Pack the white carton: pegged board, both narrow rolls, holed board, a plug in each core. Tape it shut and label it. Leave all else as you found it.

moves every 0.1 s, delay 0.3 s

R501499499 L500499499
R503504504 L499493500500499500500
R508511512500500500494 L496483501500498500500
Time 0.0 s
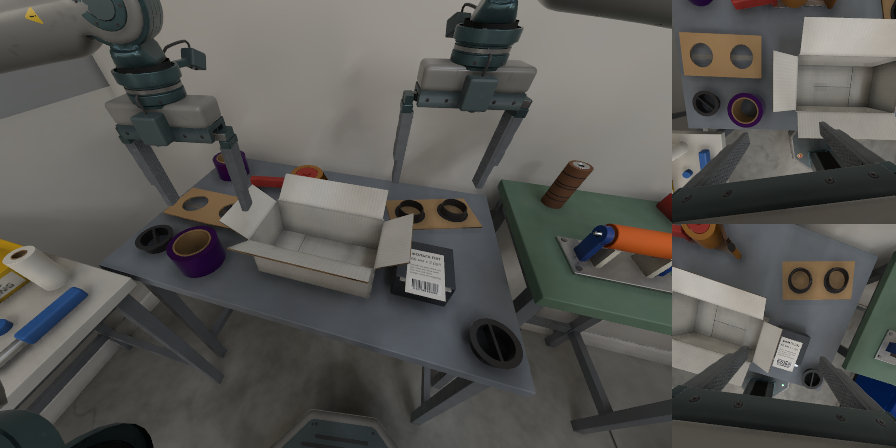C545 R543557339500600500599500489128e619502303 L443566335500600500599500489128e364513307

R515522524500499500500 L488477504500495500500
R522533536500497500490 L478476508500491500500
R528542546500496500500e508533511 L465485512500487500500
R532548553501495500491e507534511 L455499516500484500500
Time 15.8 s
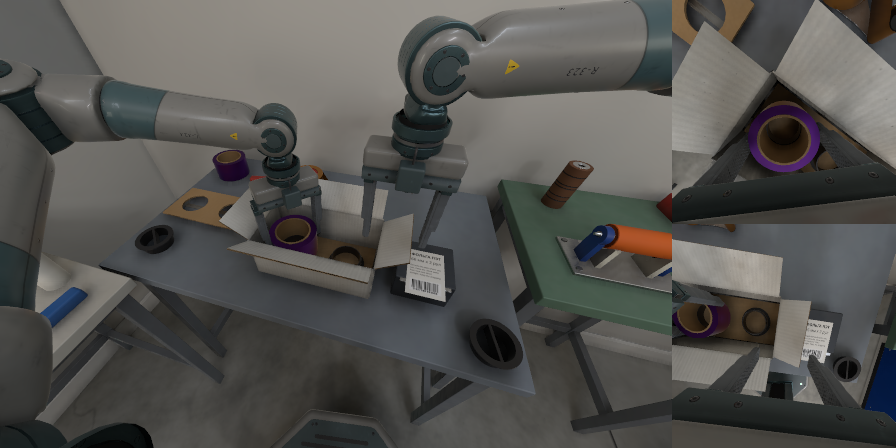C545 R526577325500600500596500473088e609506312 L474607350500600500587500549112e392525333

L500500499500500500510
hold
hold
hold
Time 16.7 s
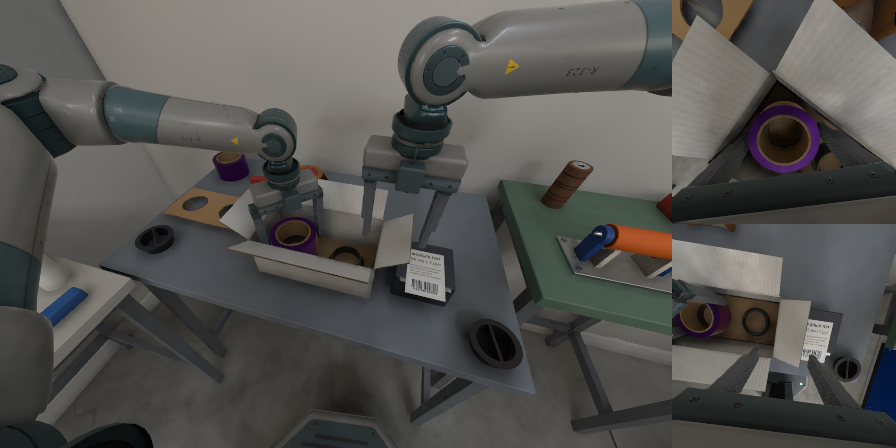C545 R526577325500600500596500473088e609506312 L474608350500600500587500549122e392526333

R501471498 L499446500e499470490
R500479498 L494441503500499500500
L487442509500498500500
L473450518500496500500
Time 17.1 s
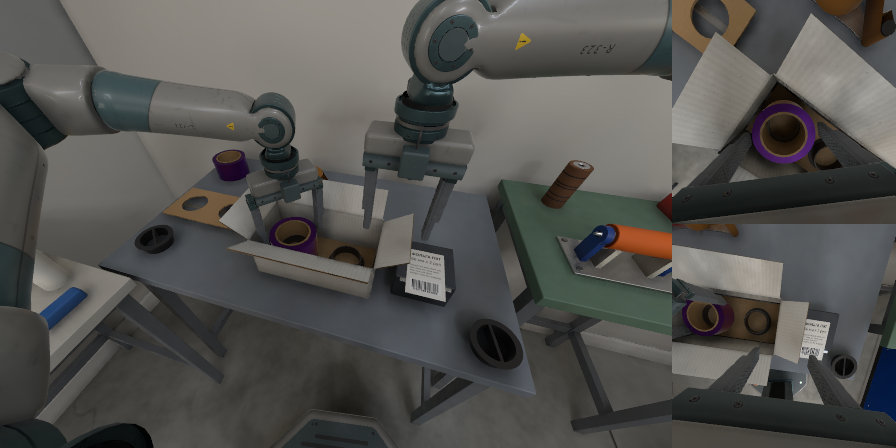C545 R526571325500600500596500473088e609503311 L474600350500600500587500549122e392522332

L459460527500495500503
L446474536500493500500e471501482
L438486543500493500500e470506482
L433497546500493501500
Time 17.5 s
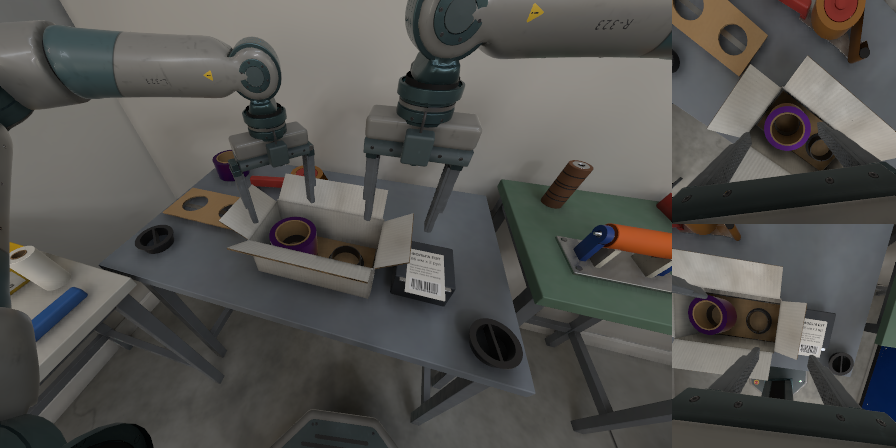C545 R526567325500600500596500473088e609501310 L469583354500600500586500551122e389514328

L431504548500493501500
L430510548501493501500
R501499499 L430514548501493501500
L431517547501493501500e486518495
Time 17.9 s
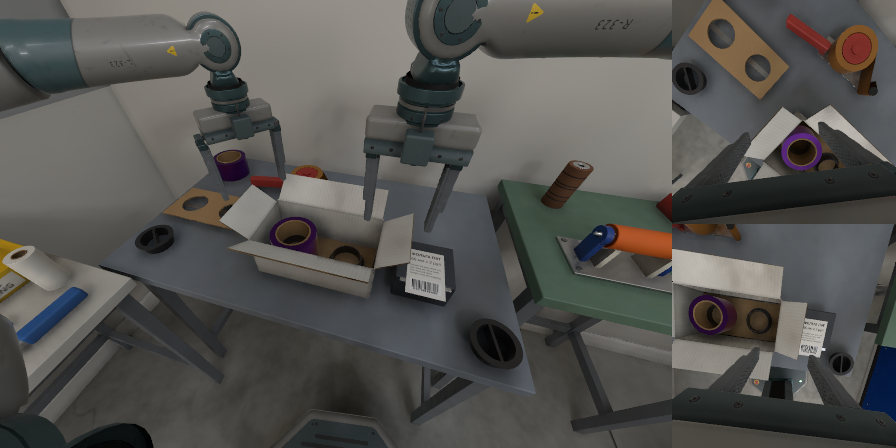C545 R526567325500600500596500473088e609501310 L448579369501600499582500558125e378516321

L431519547501493501503e491516498
L432520547501493501500e496514501
L432521547501493501500
L432522547501494501500
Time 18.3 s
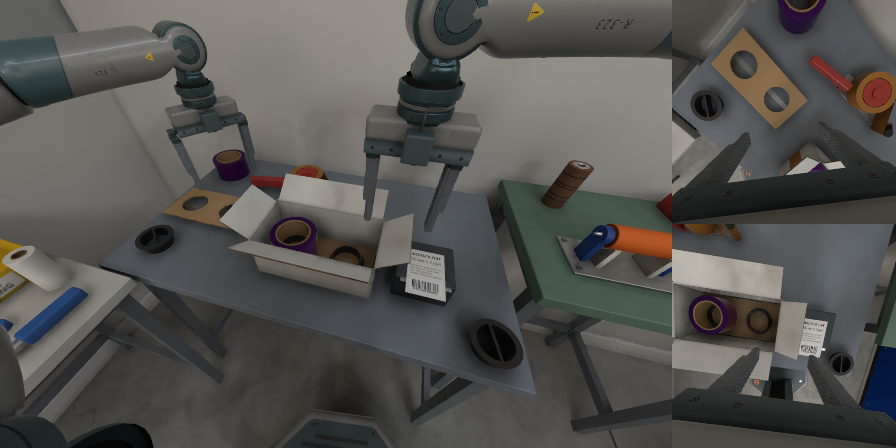C545 R526567325500600500596500473088e609501310 L426584384501600499577500564128e372522318

L433522547501494501500
L437521544501494501500
L444518539501495501500
L455513531502496502500
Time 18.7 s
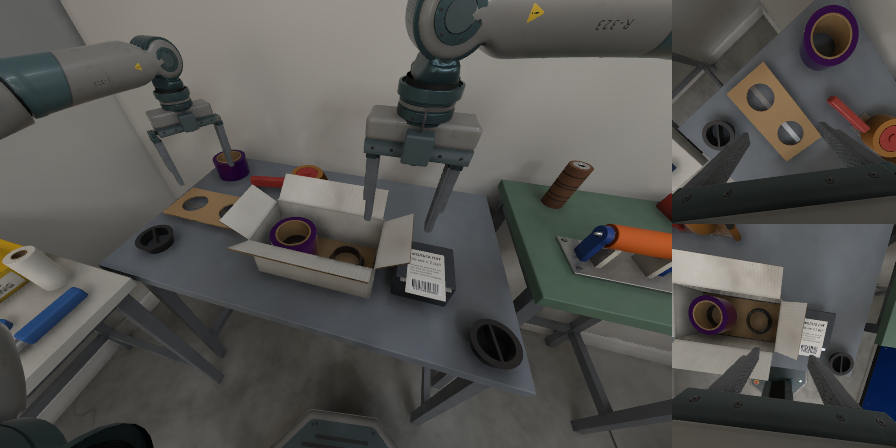C545 R526567325500600500596500473088e609501310 L407589397501600499573500569128e372525319

L467508523
L481503514
hold
hold
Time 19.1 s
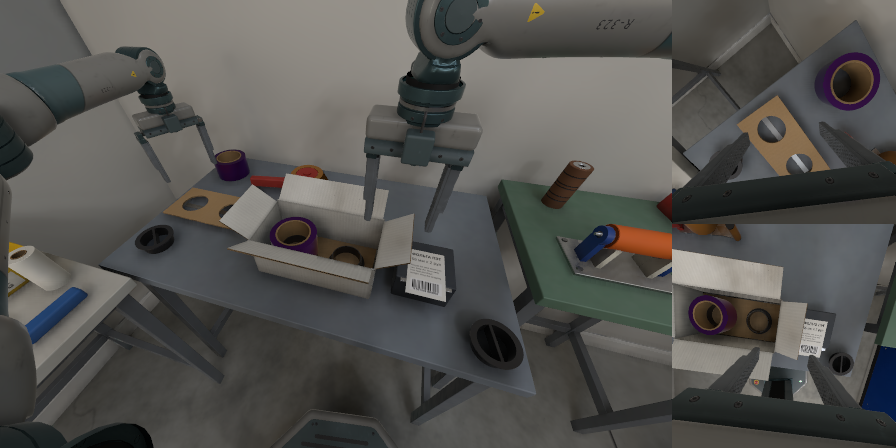C545 R526567325500600500596500473088e609501309 L390595409501600499569500572128e377530324

hold
L501499499500500500500
hold
hold
hold
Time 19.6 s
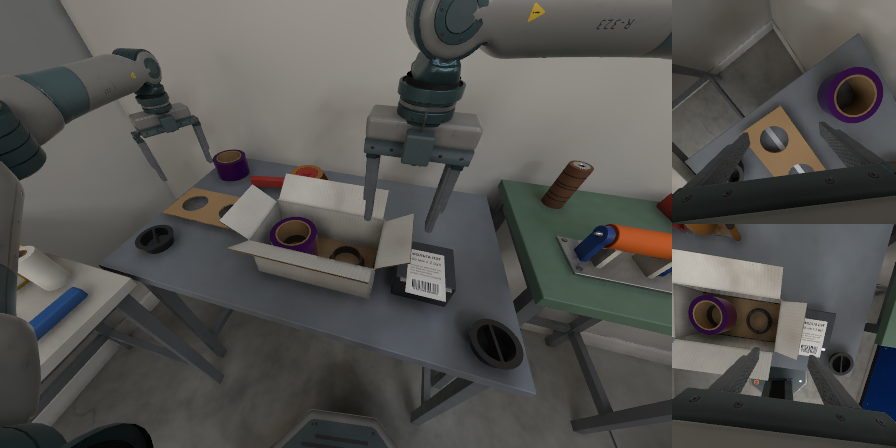C545 R526567325500600500596500473088e609501309 L386596412500600500569500573128e379532326

hold
hold
hold
L502498499
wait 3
B500501499
B500508493
B499521481
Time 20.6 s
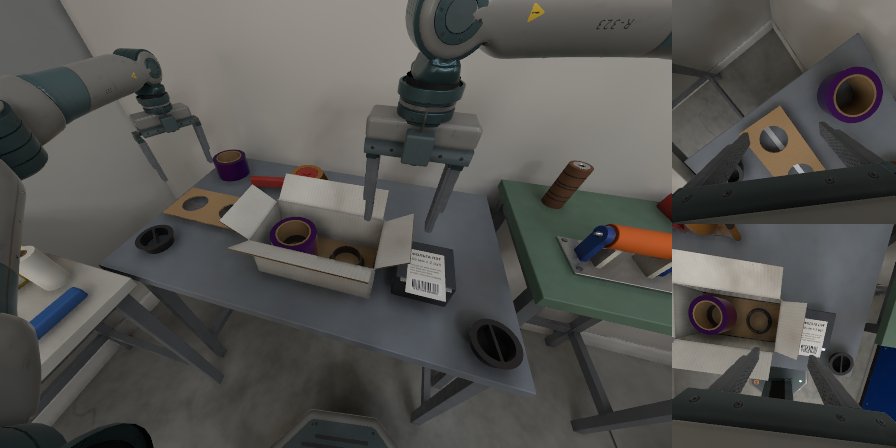C545 R526567325500600500596500473088e609501309 L387596412500600500569500573128e380532326

B499536467
B499548456
B499556449
B499560446
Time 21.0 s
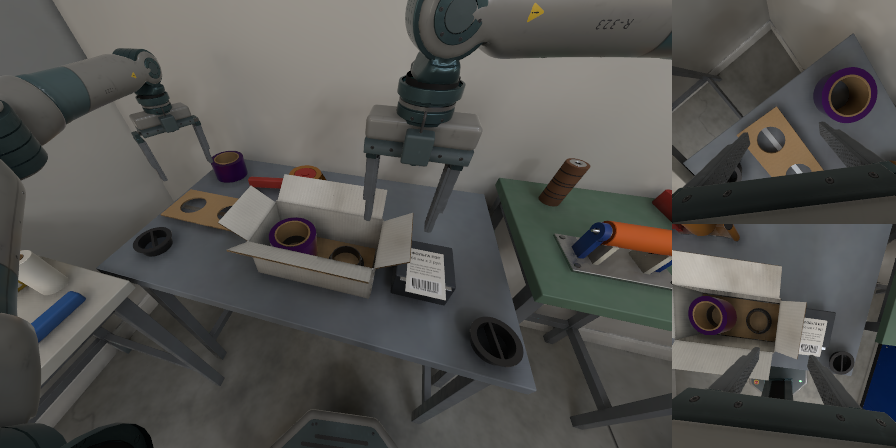C545 R525567325500600500596500473088e608501310 L386595412500600500569500573128e378532326

B499559446
B499553450
B499544458
B500532470
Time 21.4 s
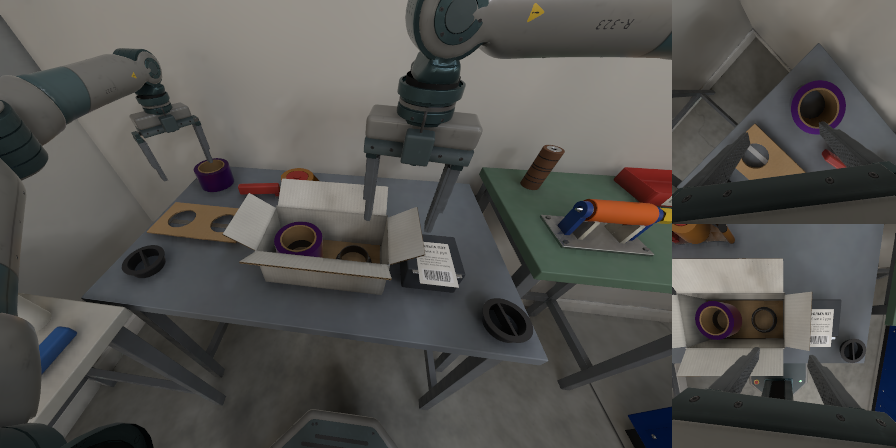C545 R526567325500600500596500473088e608501308 L387596412500600500569500573128e379532329

B500518483
hold
hold
hold
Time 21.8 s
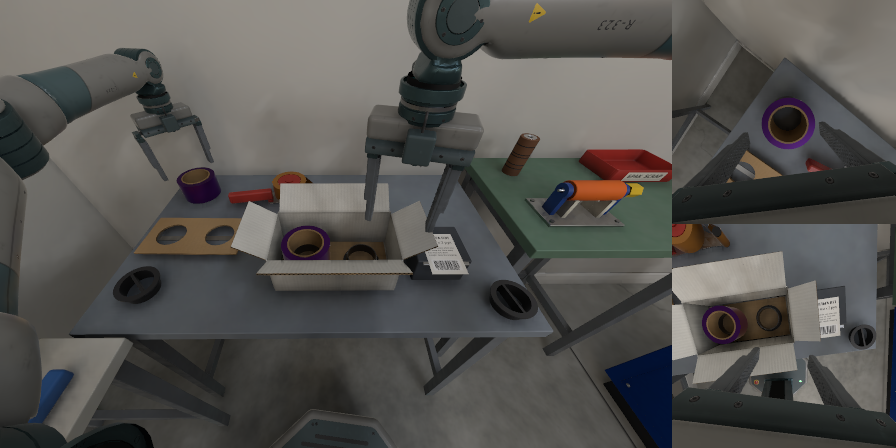C545 R526567325500600500596500473088e611501309 L387596412500600500569500573128e381532327

hold
hold
hold
hold
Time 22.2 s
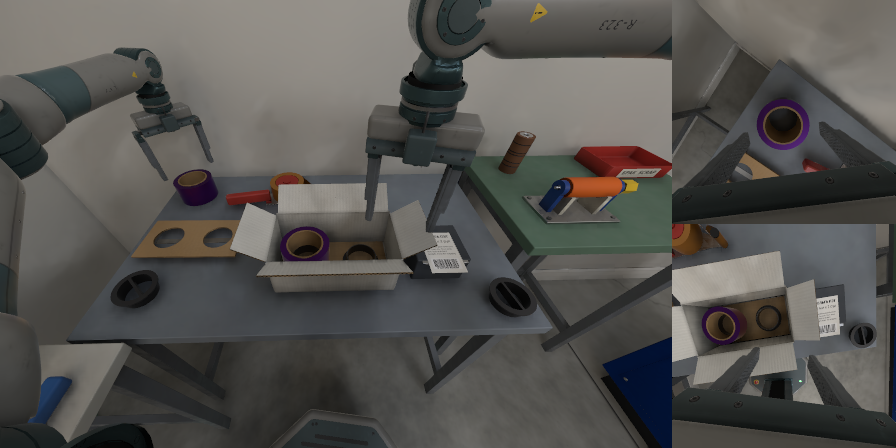C545 R526567325500600500596500473088e609501309 L387595412500600500569500573128e379532327

hold
L500509499
L499521500
L499532500
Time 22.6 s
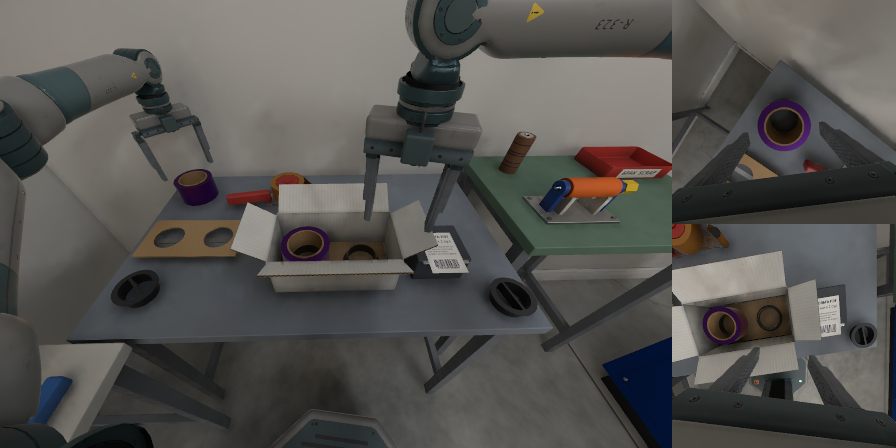C545 R526567325500600500596500473088e609501309 L387596412500600500569500573128e380532326

L499536500
L500533499
L501527499
L501516499
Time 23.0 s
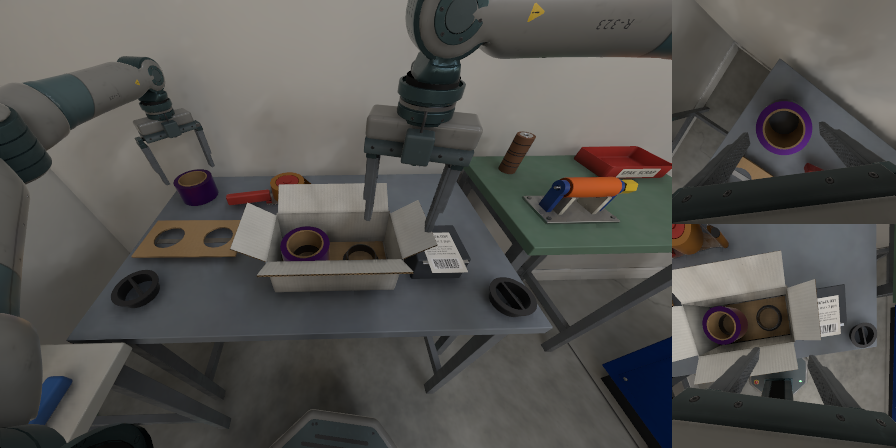C545 R526567325500600500596500473088e609501310 L386601412500600500569500573128e379534327

hold
hold
hold
hold
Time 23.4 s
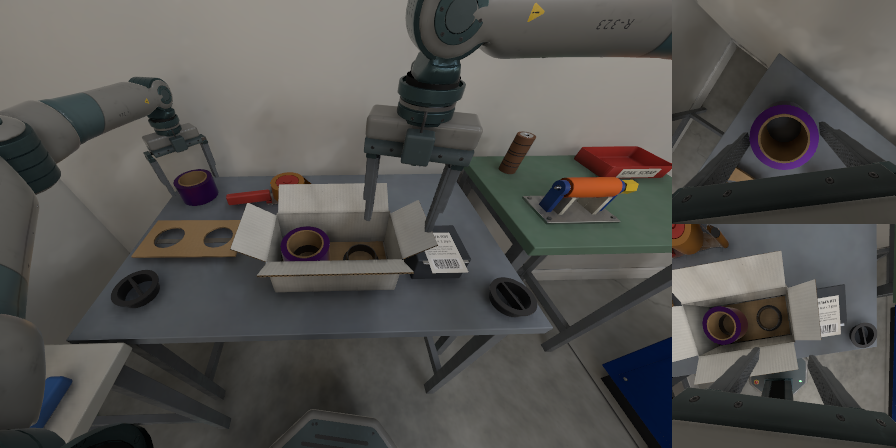C545 R526567325500600500596500473088e609501309 L386611412500600500569500573128e379539327

R510504498 L501499498500500500481
R521508496500499500491
R538513495500496500500
R551517493500492500483e546523480
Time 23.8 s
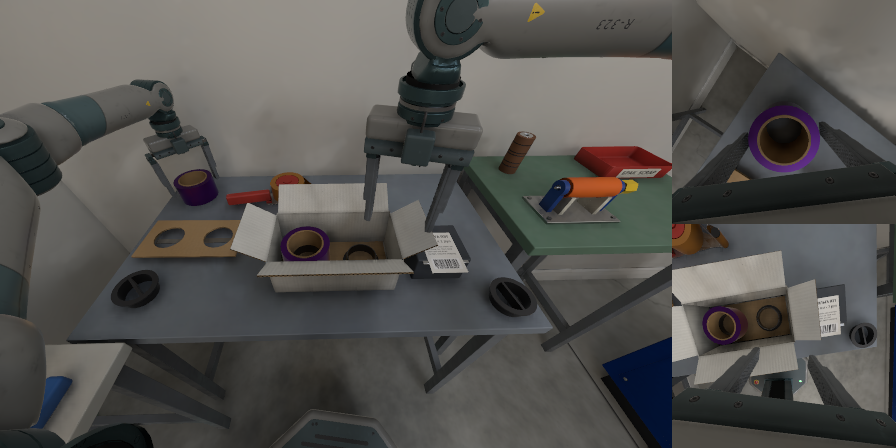C545 R526567325500600500596500473088e609501309 L386611412500600500569500573125e379539327

R563520492500488500500e556529472
R570523490500485500484e561533464 L501498499
R573526490500483500500e561537459 L501492499
R574530490500482500484 L501485499
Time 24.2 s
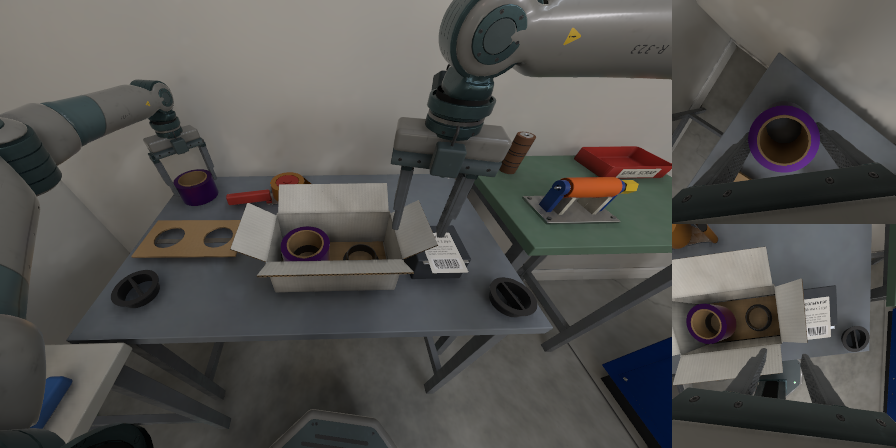C545 R540572323500600500598500479062e623507304 L386612412500600500569500573112e379539327

R572535490500482500500 L504470497
R570539490500483499495 L510457494
R569542490500484499500e545542449 L521445488
R566544490500486499500e539538448 L531440482
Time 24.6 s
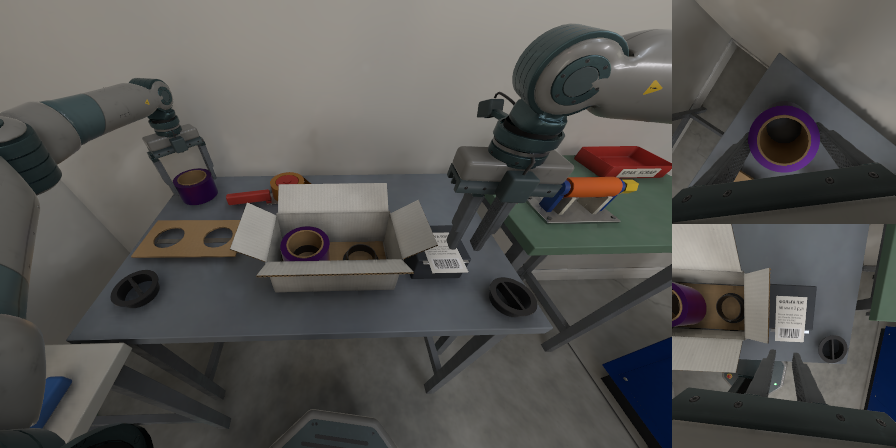C545 R559580321499600500600501496030e637516294 L386610412500600500569500573112e379539327

R561541491500488499500 L544441475
R554536492501491499500 L554445469
R543527494501494499500 L563452465500500500500e499472491
R532519495 L567458462
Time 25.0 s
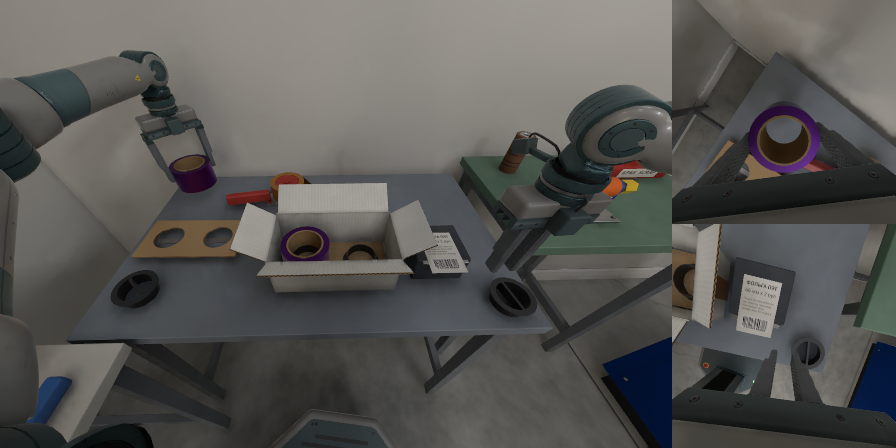C545 R580593319499600500599501513025e653529278 L392594409500600500569500573112e377532325

R519511497 L571463460
L572468459
R504502499500500500500 L574472458
L575476458e519480507
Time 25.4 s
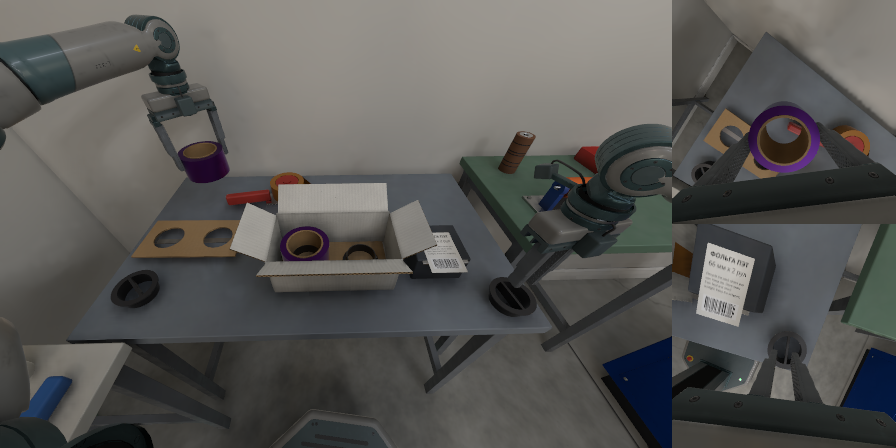C545 R593602317500600500598500519025e660538265 L411580399499600501568500573112e376523322

L576479457e523478508
R500499499 L576481456
L577484456
L578487456
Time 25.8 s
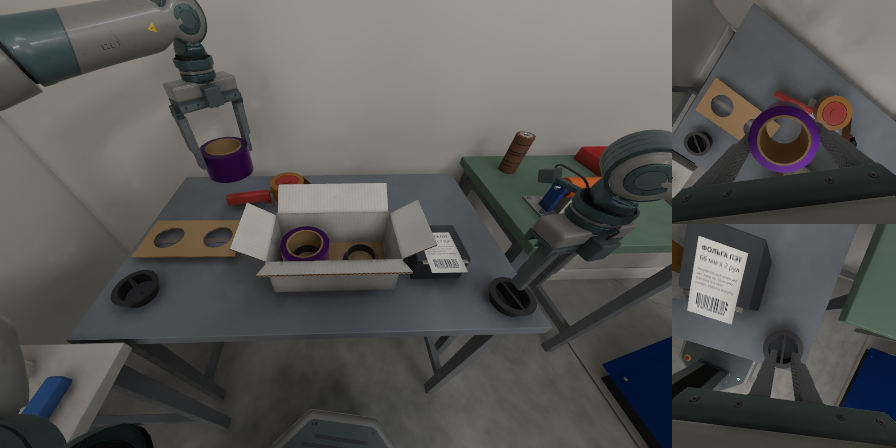C545 R595603317500600500598500519025e661539262 L434572387499600501568500573112e379517322

L578490456e540482516
L578493456e544481516
L577496456e549482516
L577498456e553484516
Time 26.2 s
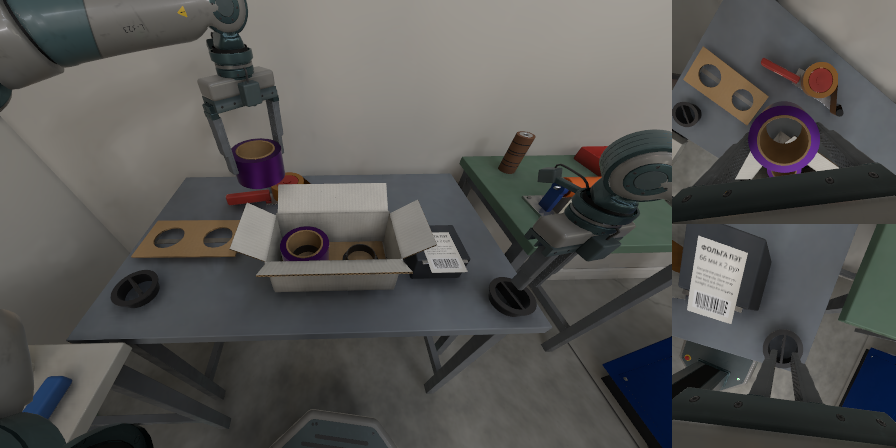C545 R595603317500600500598500519025e661539263 L458567374499600501568500573112e387510325

L577502456e557486516
L577506457e560488515
L575513457e562492515
L571519459e562497514
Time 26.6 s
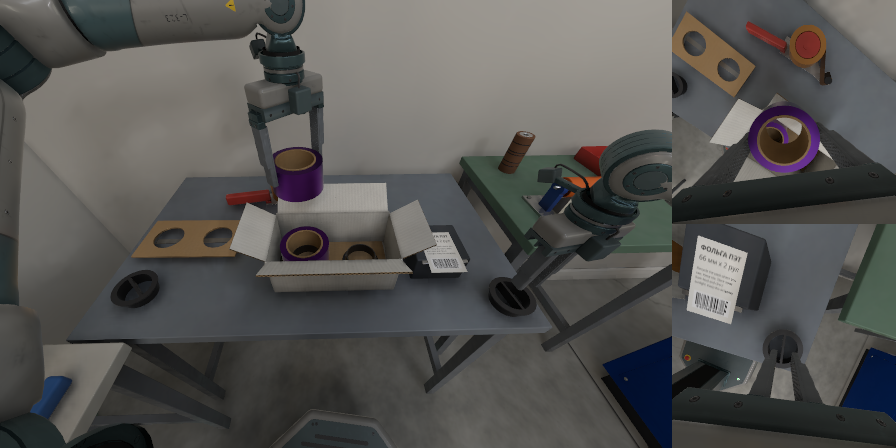C545 R595603317500600500598500519025e660539263 L484566359499600501568500573112e405503330

L561527465e555503513
L547534472
L530540482
L516545489
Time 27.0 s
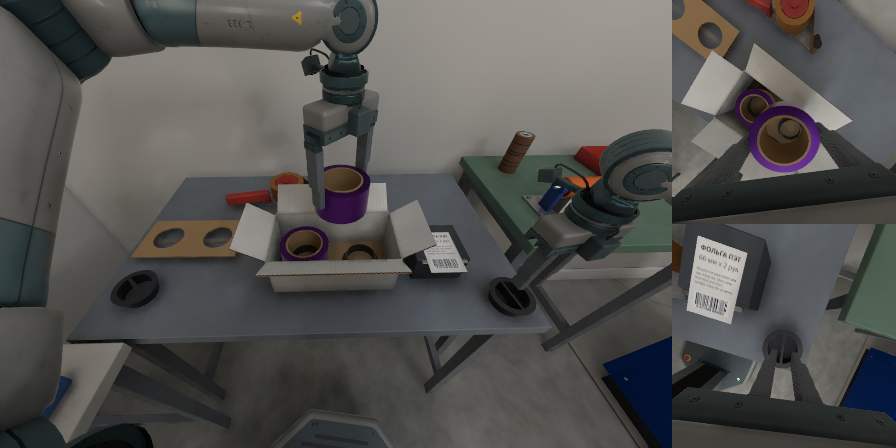C545 R595603317500600500598500519025e660539263 L505571348499600501568500573112e419501334

L506547495
L502547497
L500541498e506524510
L499533498e505518507
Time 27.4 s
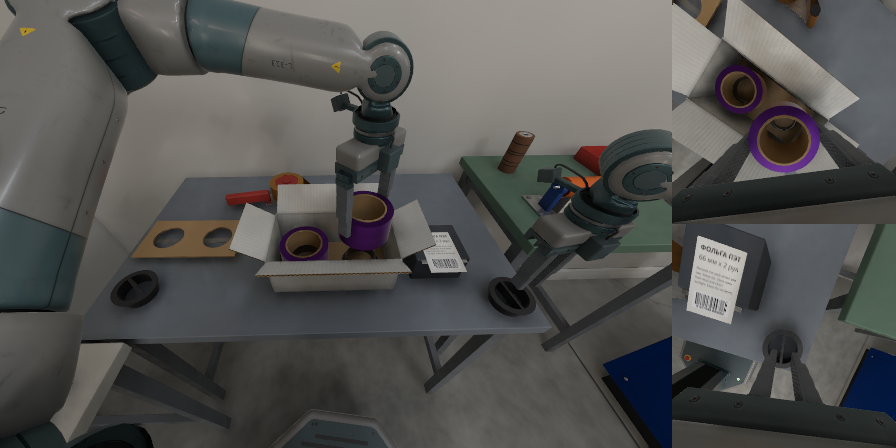C545 R595603317500600500598500519025e660539263 L515586342500600500569500573112e431507338

L499520499e504511504
hold
hold
L499499499
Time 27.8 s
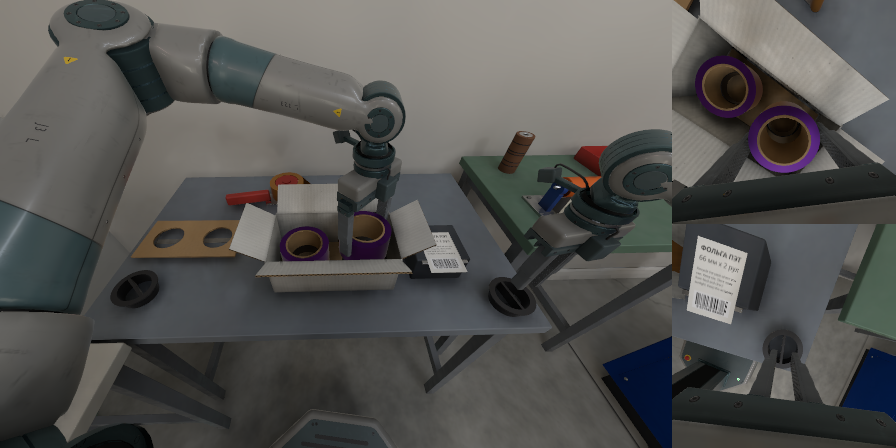C545 R595603317500600500598500519025e660539263 L515598342500600500568500573112e432513341

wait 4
R498498499 L497498499
R497498499
hold
hold
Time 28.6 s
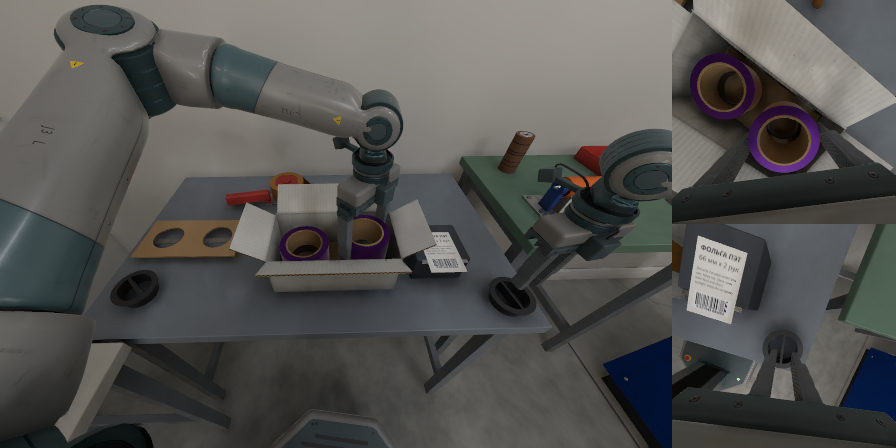C545 R595603317500600500598500519025e660539263 L515599342500600500568500573112e432513341

hold
hold
L499502499
L499507499
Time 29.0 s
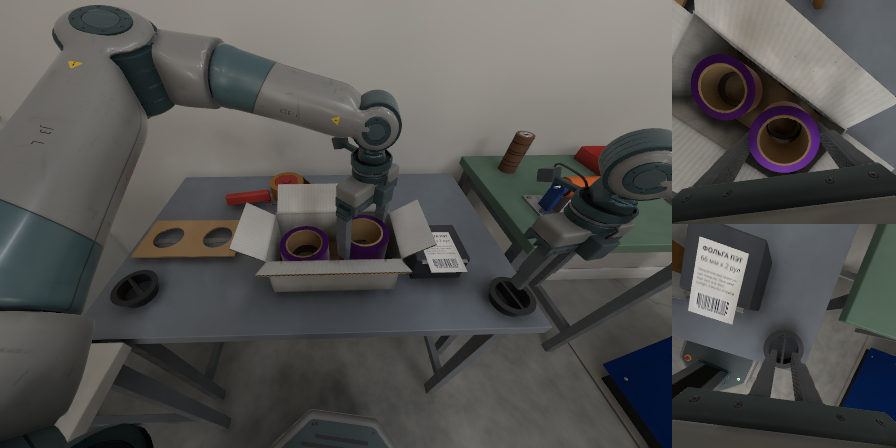C545 R594603317500600500598500519025e660538263 L514599342500600500569500573112e431513341

L498510499
L498512499
L498513499
L499513499
L499513499
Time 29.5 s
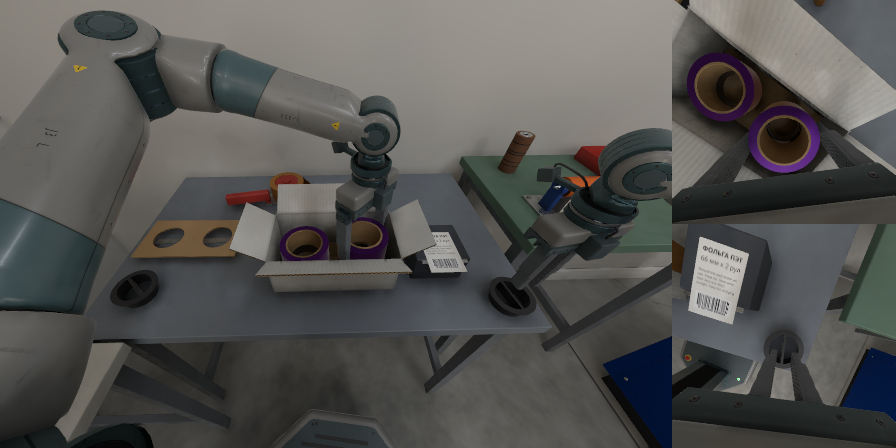C545 R594603317500600500598500519025e660538263 L514601342500600500568500573112e431514342

L499511499
L499508499
hold
hold
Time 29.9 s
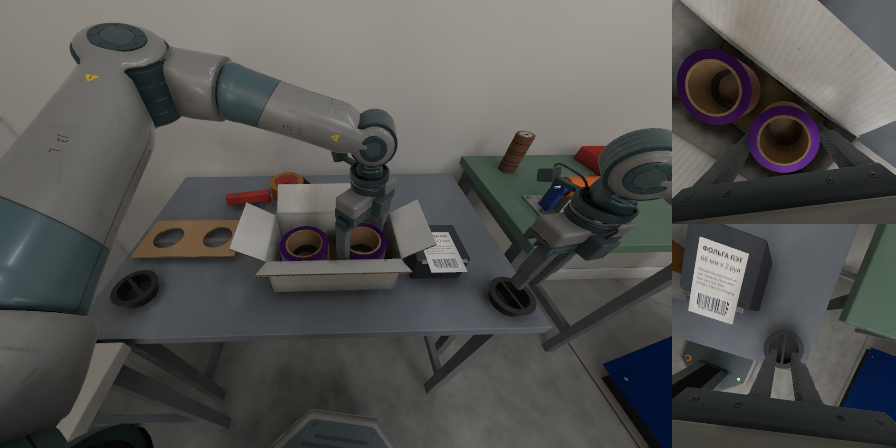C545 R594603317500600500598500519025e660538263 L514607342500600500569500573112e432518343

hold
L499501499500500500510
hold
hold
hold
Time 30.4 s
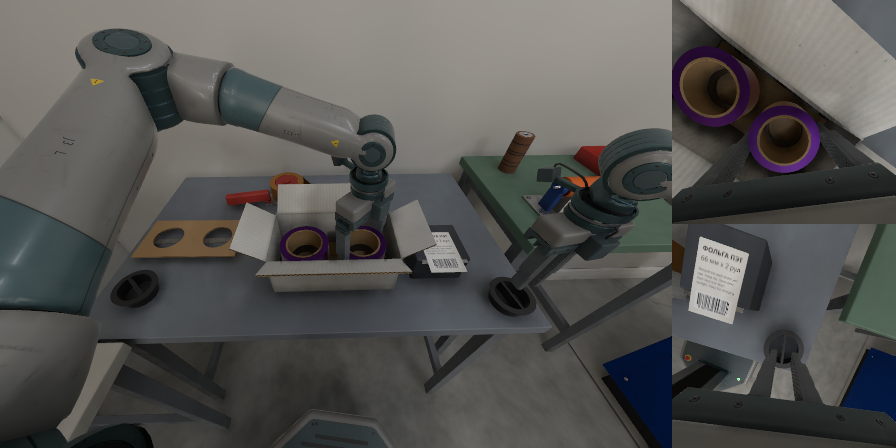C545 R594603317500600500598500519025e660539263 L514608342500600500569500573122e432519343

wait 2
L499487499
L499474499
L499456500e497475492
L497445500e495470489
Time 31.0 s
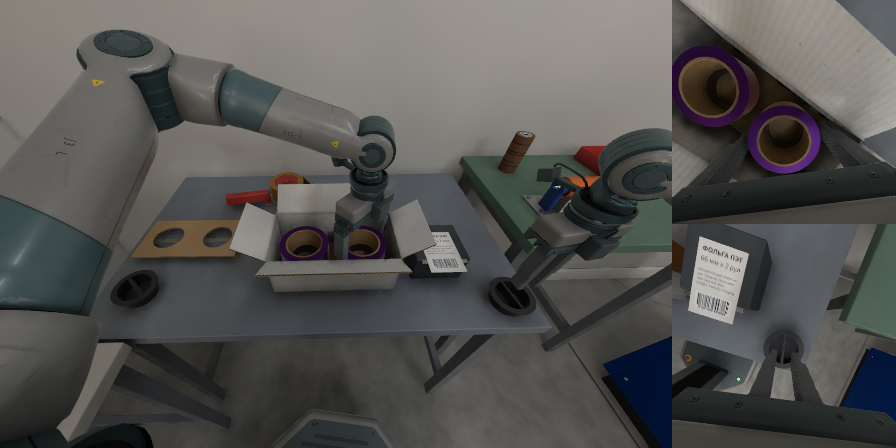C545 R594603317500600500598500519025e660539263 L514608342500600500569500573122e432519343

L488441501500503500500e486469487
L476443503500506500493
L457449506500511500500
L440456509500514500487
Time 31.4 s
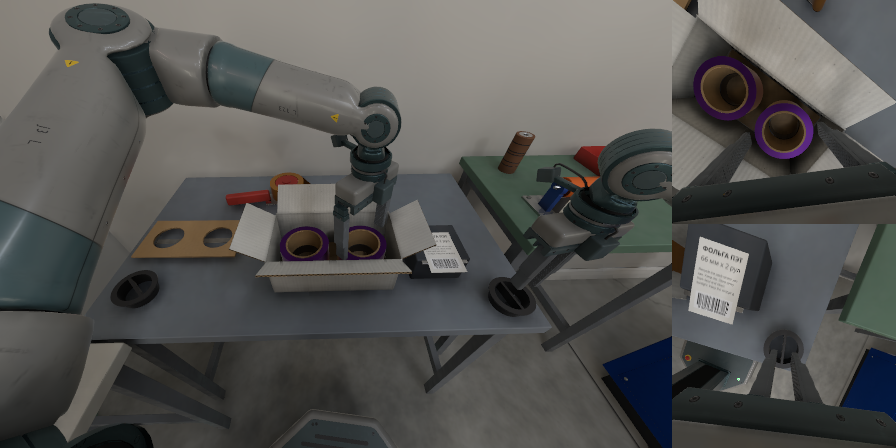C545 R594603317500600500598500519025e660539263 L514596343500600500569500573122e431513341

L427465511500516500500e432497481
L419472512499516500482e427503478
L416480513499516501500e428509476
L414486513500516501478e428514473
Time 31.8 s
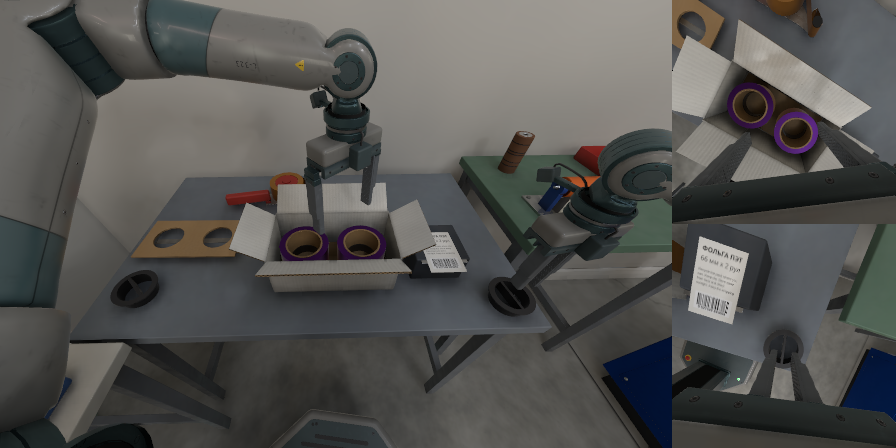C545 R594603317499600500598501519025e660539263 L501580345500600501576499564122e419506336

L413492513500516501500e430519470
L412497514500516501495e432522467
L412502514500516501500e436526466
L412506514500516501495e440528464
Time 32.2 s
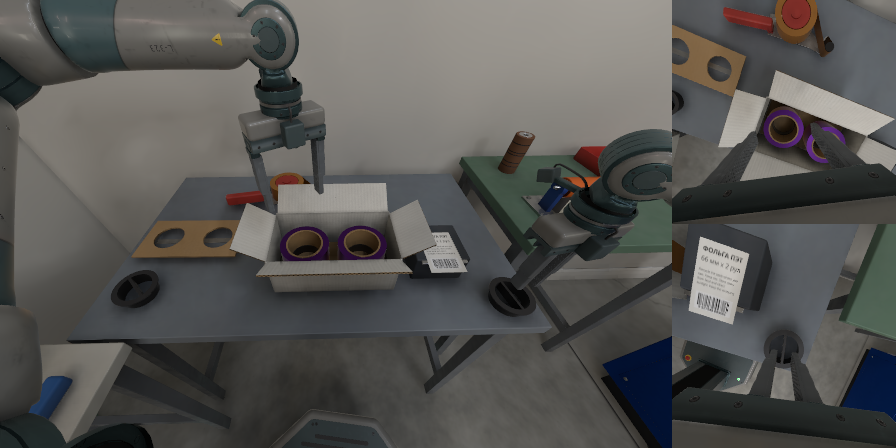C545 R594603317499600500598501519025e660539263 L472573350500600500588500548098e390509326

L413511513500516501500e445528463
L414516513500516501496
L416522513500516501500
L418529513500516501500
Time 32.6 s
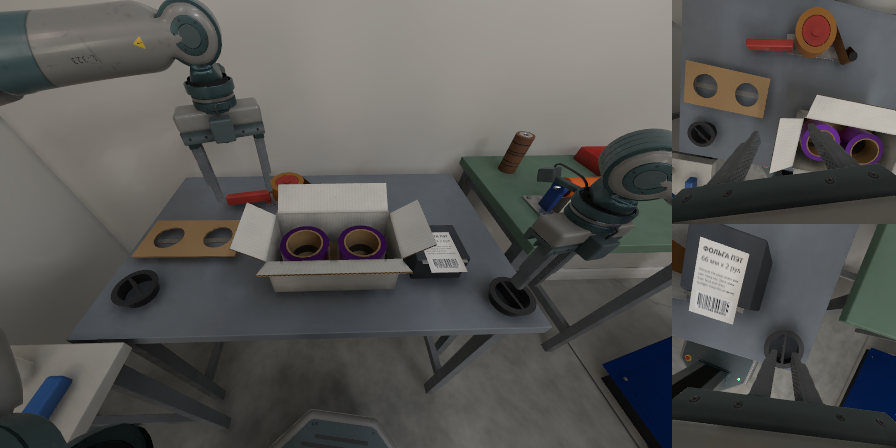C545 R595603317499600500598500519025e660539263 L448574354500600500594500534088e375515318

L424538512500516501500
L430546510500515501500e471530470
L444552508500513501500
L458555505500510501500
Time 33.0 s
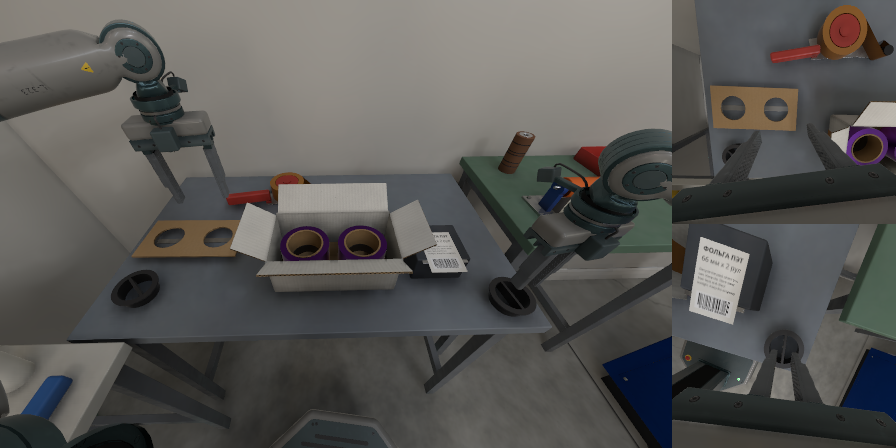C545 R595603317500600500598500519025e661539263 L422581358500600500598500517084e359525306

L474548503501507501500
L485538501
L493523500
hold
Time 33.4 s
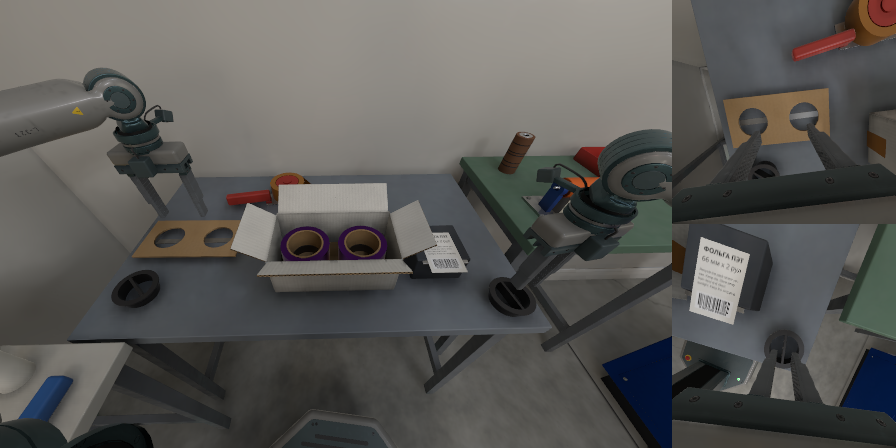C545 R595603317500600500598500519025e661539263 L404600361500600499600500503084e350536296

hold
hold
hold
hold
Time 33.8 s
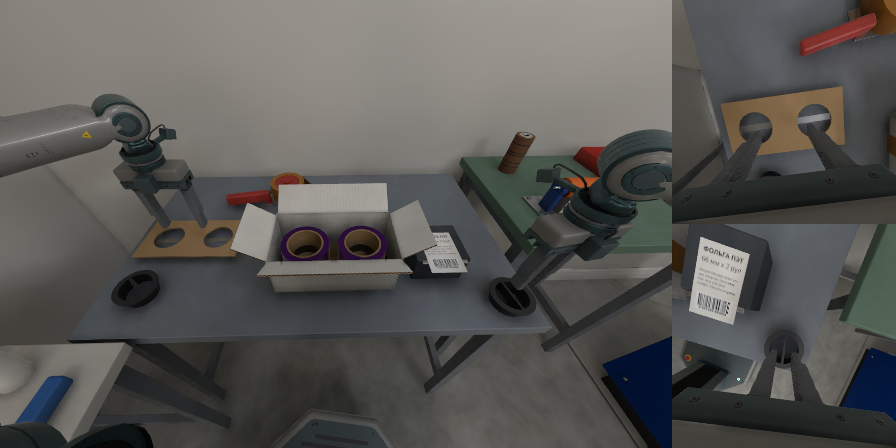C545 R595603317500600500598500519025e661539263 L403605362499600500600501501084e349539295

hold
hold
L501499499
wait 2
L501508500
L501518500
L501528500
L501532500
L501529500
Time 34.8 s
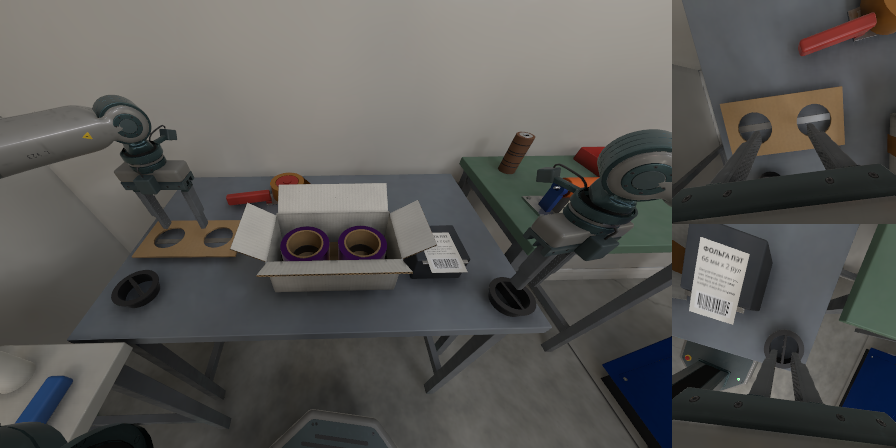C545 R595603317500600500598500519025e660539263 L403607362499600500600501501084e349539296

L500523499e501504502
L500514499
hold
hold
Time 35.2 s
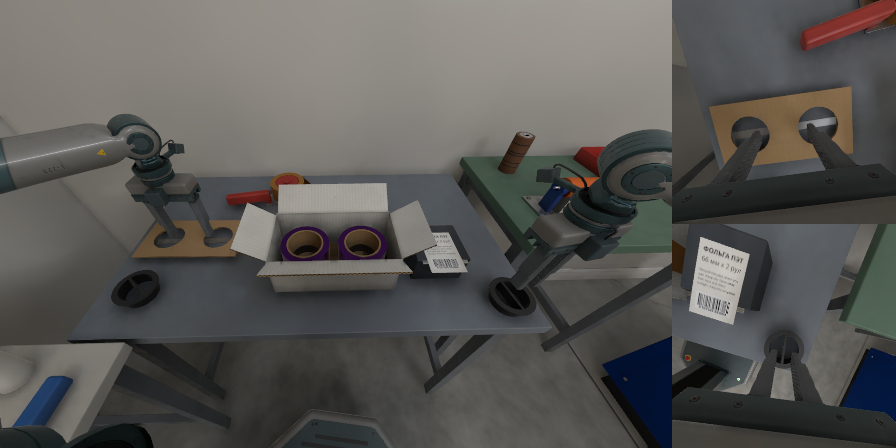C545 R595603317500600500598500519025e661539263 L403615362499600500600501501084e349542296

hold
hold
L500499499500500499469
hold
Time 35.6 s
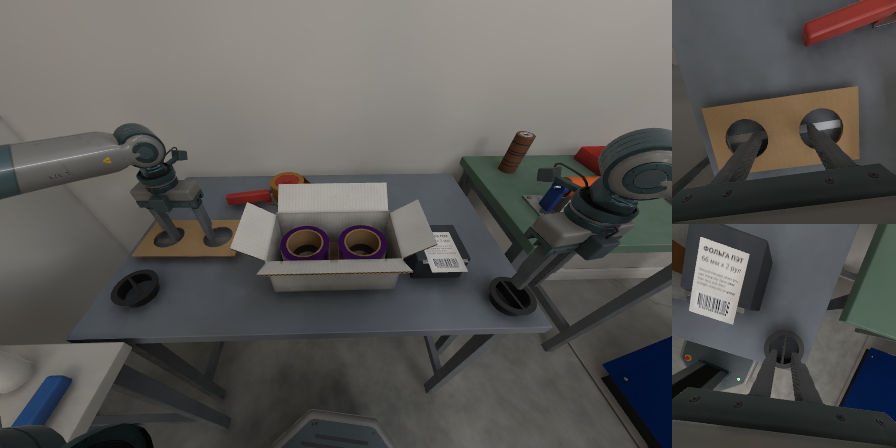C545 R595602317500600500598500519025e661539263 L403619362499600500600501501084e349542297

hold
hold
hold
hold
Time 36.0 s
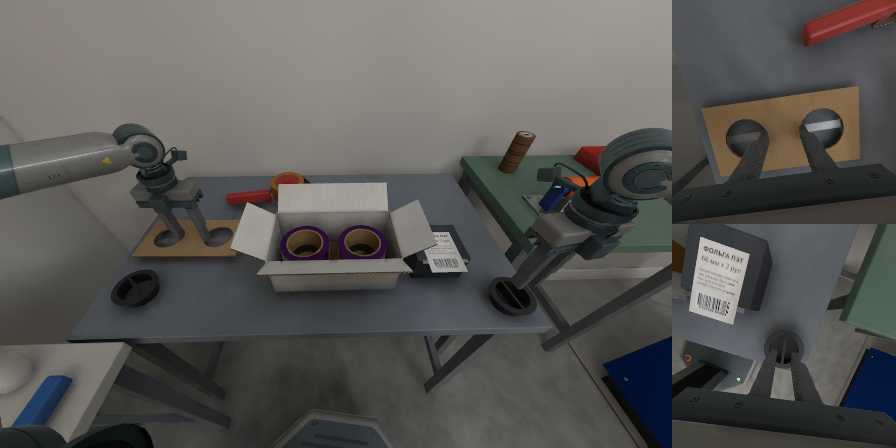C545 R595602317500600500598500519025e661539263 L403619362500600500600500501055e349542296

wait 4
L500498499
L500494499
L501486500
L501474500
L503461501
L505446501
L509435501
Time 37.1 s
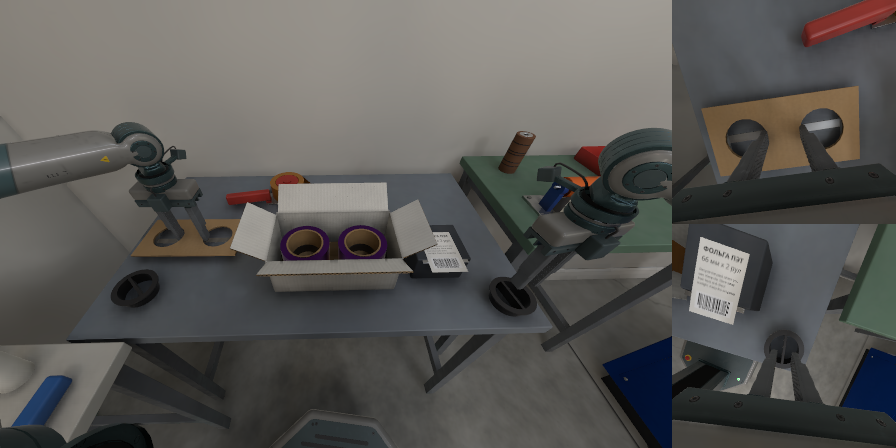C545 R595602317500600500598500519025e661539263 L403617362500600500600500501055e349541296

L515428499e511473511
L522428496e514471514
L532434492e517468516
L541443488
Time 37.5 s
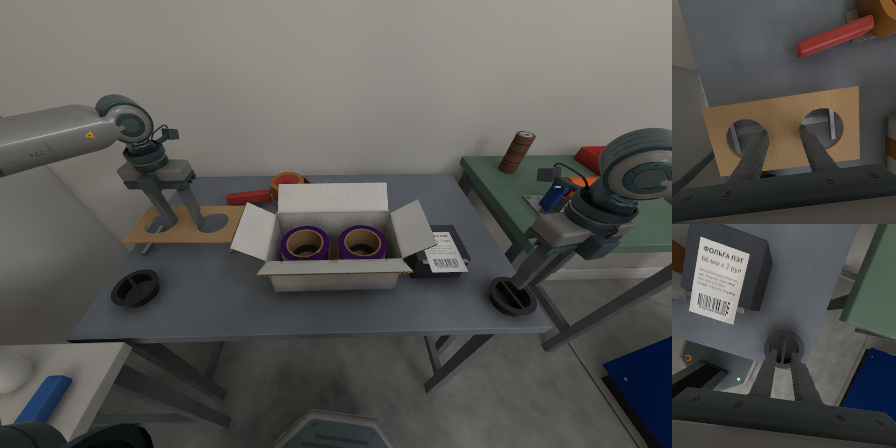C545 R595602317500600500598500519025e661539263 L404603362500600500600500501055e350537297

L553454484
L563465480
L571477478
L576487478e539476535
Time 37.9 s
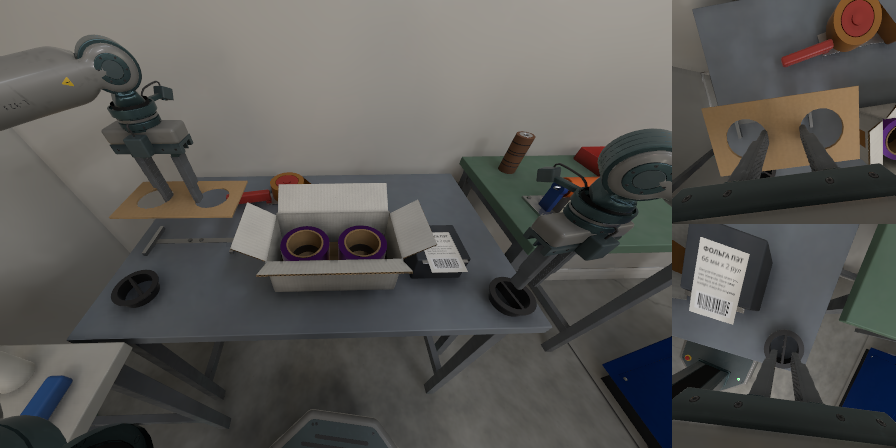C545 R595603317500600500598500519025e661539263 L413582361500600500600500501055e354528300

L578495478e544478537
L580500479e549478538
L580504480e553481538
L581506482e558483538
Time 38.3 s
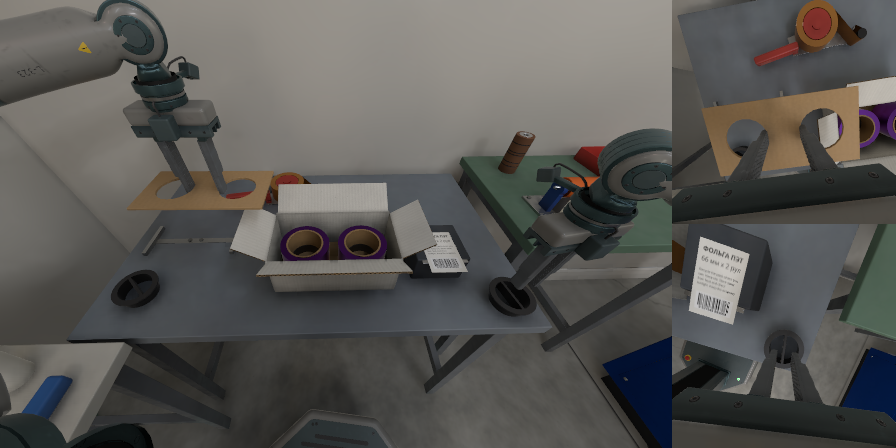C545 R595603317500600500598500519025e660539263 L434574355500600500600500501055e363521309

L580509483500499499500e563487538
L580512484e566491537
L579516485e568495535
L577520486e569498532
